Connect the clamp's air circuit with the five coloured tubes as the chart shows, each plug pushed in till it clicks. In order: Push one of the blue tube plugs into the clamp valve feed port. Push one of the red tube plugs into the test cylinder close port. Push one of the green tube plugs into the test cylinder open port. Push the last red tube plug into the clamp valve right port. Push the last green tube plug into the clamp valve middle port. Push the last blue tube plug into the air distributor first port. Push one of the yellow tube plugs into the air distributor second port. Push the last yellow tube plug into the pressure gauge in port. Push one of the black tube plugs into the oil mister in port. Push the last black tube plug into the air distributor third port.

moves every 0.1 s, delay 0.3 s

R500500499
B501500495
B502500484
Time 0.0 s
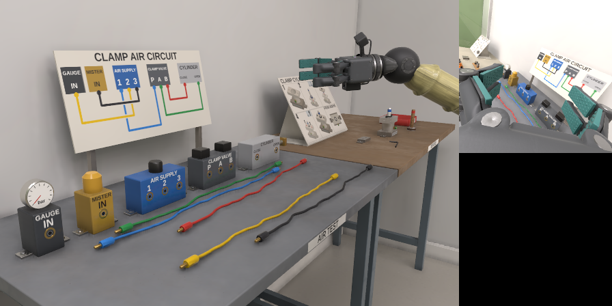C514 R545512494401507491491494599112e709563498

R500499500 B504500468
R502499500 B506500453
B507500441
R501500500 B508499433
B508499429
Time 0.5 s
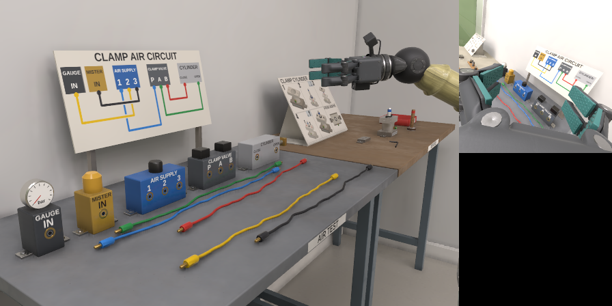C514 R557512500400507500500494600112e720563490

B508499429
R500499499 B508499435
B507500443
B506500456
R498500499 B504500470
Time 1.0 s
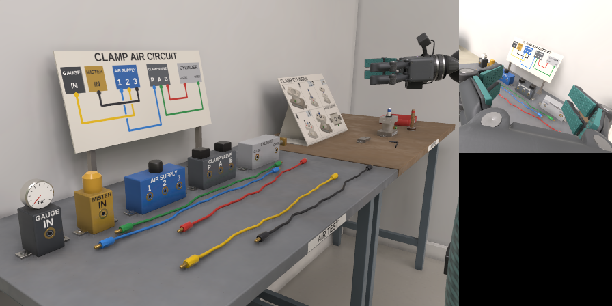C514 R595512513403507525525494597112e750563462

B501500486
R497500500
hold
hold
R500499499
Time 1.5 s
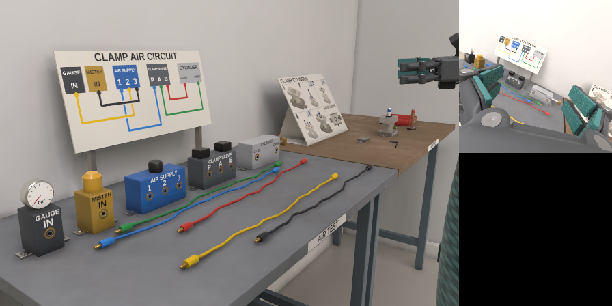C514 R609512516406507534534494594112e759563450

hold
hold
hold
R496502501498500499500
R492505503494500499500
R485509507488500497500
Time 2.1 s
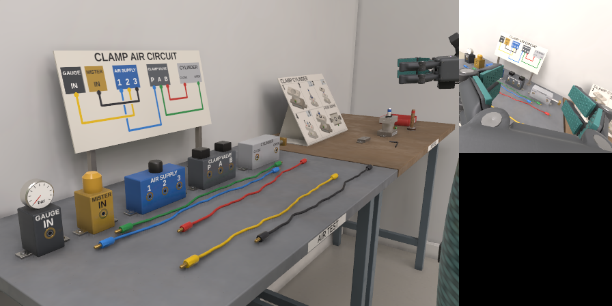C514 R608512516406507534534494594112e759563451

R479514511484500496500
R472519514479501494500
R468523516475503493460
R466525516473506492460
R466526516473507491460
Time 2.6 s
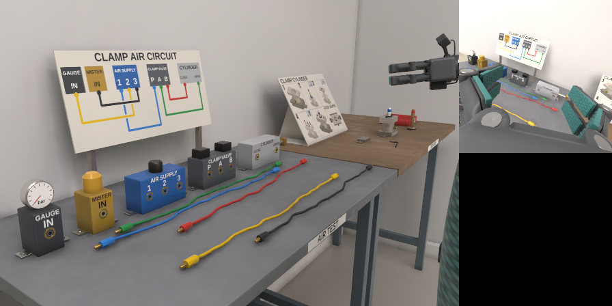C514 R601518519407518531534511593112e755554462

R466527515474509491460
R466528515474512491460
R465528513476514490471
R465528512477516490500
R466527512479518491500
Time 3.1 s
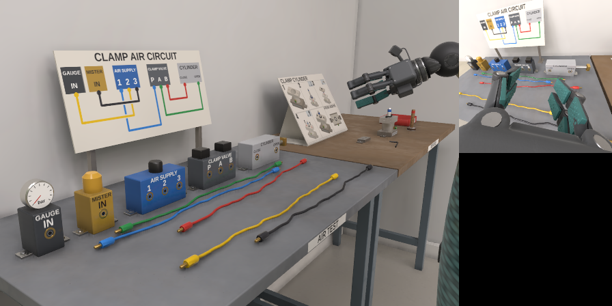C514 R584532528415546526548548573054e740542485

R467527511480519491500
R467527510482521491500
R466527509484523491500
R466526507486524491500e447493534
R466525505488525492500e445495531
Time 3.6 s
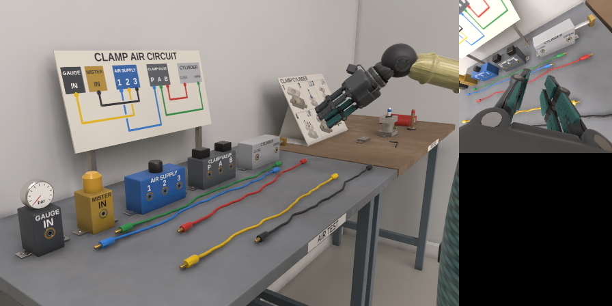C514 R566547535433570526574560531030e716535507

R466525504490527493500e444495528
R468522503492527494500e444494524
R472518501495524496500e450497519
R476515499497520497500
R484510499499514498500
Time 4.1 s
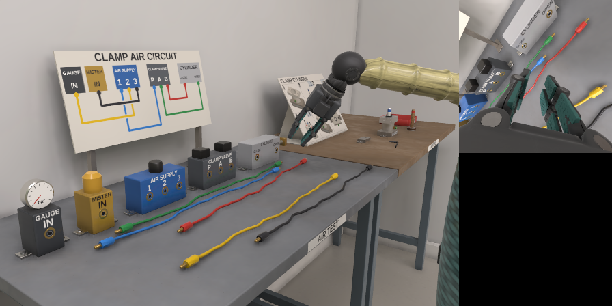C514 R548561539458585532584550479030e687531523

R491506499500508499500
R496502499500504499500
hold
hold
hold
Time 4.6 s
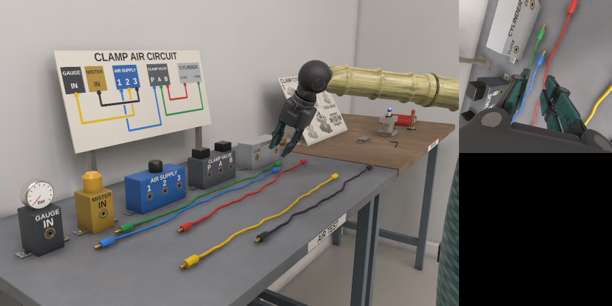C514 R539567540472588538577545455030e673531527

hold
hold
R499502502498500499491
R497506506495500497500
R495512512490500493500
R492518516486501490500
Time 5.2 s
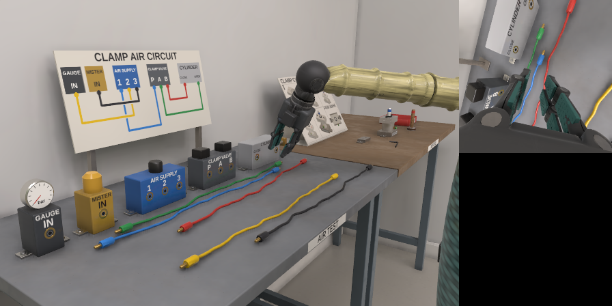C514 R539567540472588538577544454030e672531527

R491522520483501487500
R491523521482501486500
R491524519484501488500
R493526515487501491500e470510504
R496525509493501495500
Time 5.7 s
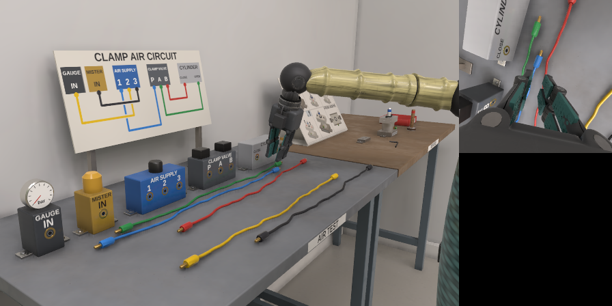C514 R535576548488598516582518446021e658531530

R498521503498500498500
R500514499
R500509498
R500506499
hold
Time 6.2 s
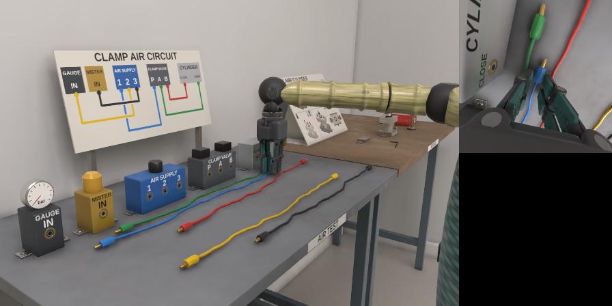C514 R533588554500600499582500443021e650535531

hold
R499506499500500500490
R499506499500500500490
R499506499500500500490
R500506499500500500492
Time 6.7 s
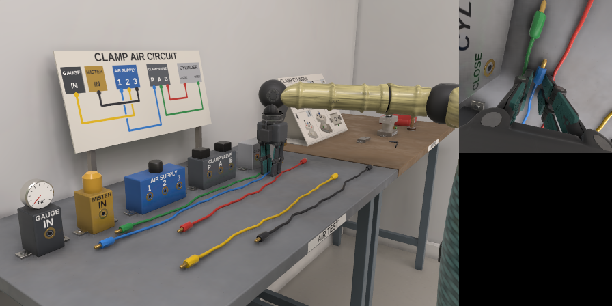C514 R533588554500600500582500443021e650535531

R500506499500500500492
R500506499500500500493
hold
hold
hold
hold
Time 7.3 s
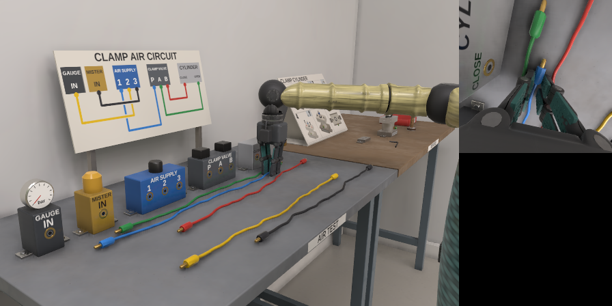C514 R533589554500600500583500444015e650535531

R500501499
R501496497501500500500
R501485494503499502500
R501473491505497504500
R499466488510493507500e516493498
R496465484516489510500
R493469481520486511500
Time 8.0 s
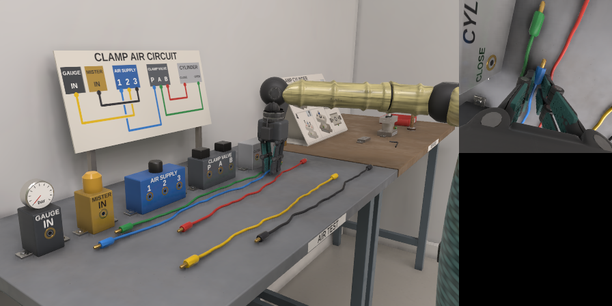C514 R533583551497600504584504445014e652532531

R491472480520485511500
R488476478520483509500
R486479476520481507500
R483481472518479504500
R481483469514477499500
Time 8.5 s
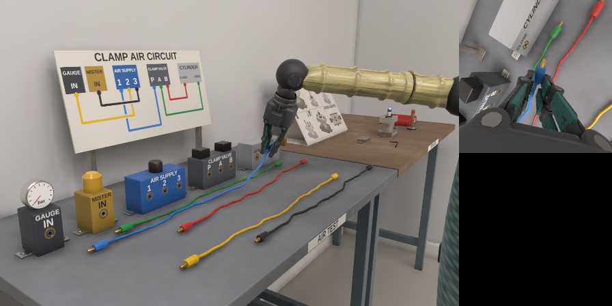C514 R529567542474591533590535475014e662529529

R479488467511476494500e483494502
R477493466509475492500e478493502
R476499467508474490500e475492502
R477502469506474489500e473494502
R477509471504475488500
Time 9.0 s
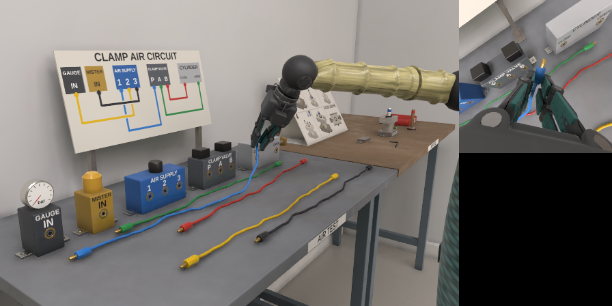C514 R519560525460582541592532524014e657525530

R477516474503475487500
R477525478502476487500
R479530482502478487500
R484532489501483490500e476509501
R489529496501489494500e485511501
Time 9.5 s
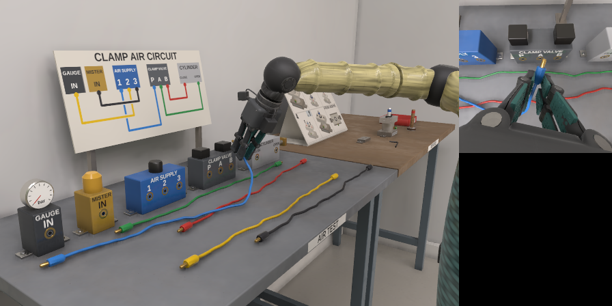C514 R507566511463588529574509566014e641522530

R495521500501494497500e494509501
R497513500501496499500
R498505499
hold
hold
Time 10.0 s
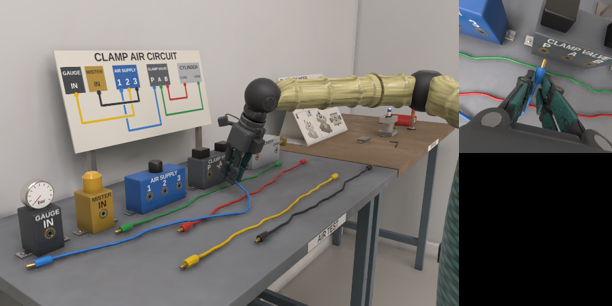C514 R502580509468592524560500580014e634526531

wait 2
R500500500498500498500
R499500501496500495500
R497501502493500490500
R496501502490500486500
R495501502488500483500
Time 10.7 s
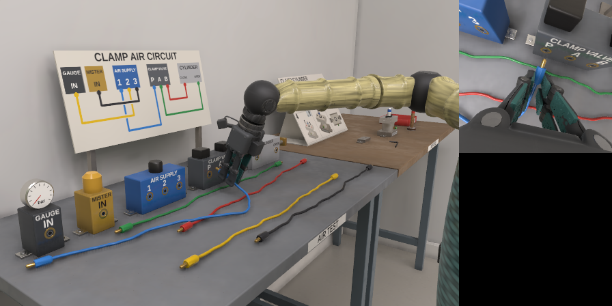C514 R501580509469593522560500580014e632526531

R495501502488500483500
R495501503491500487500
R495500504494500492500
R494500505497500496500
R492500505e491505499
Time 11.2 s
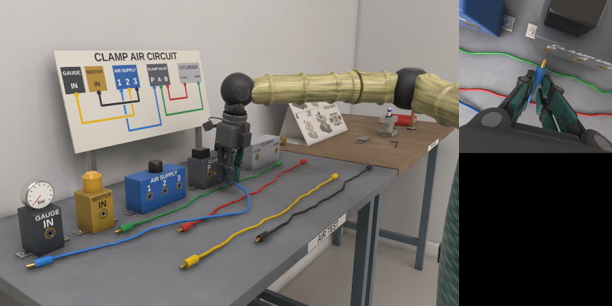C514 R499581510495600504560500580014e618524529

R492500505e493503499
R494500504e495501499
R497499502
hold
R498499500
